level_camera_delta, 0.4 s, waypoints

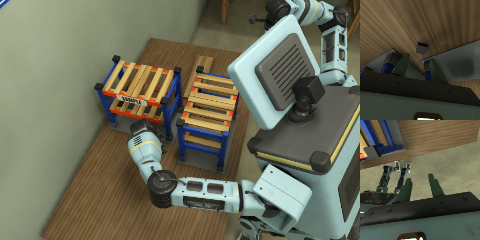R 333 831 929, 0 100 0, 29 0 96, 41. L -135 1138 657, 30 94 16, -47 0 88, 50. Base. Camera 1198, -4 82 57, 100 4 0

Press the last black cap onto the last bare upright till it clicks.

R500501500 L499506500500500500500
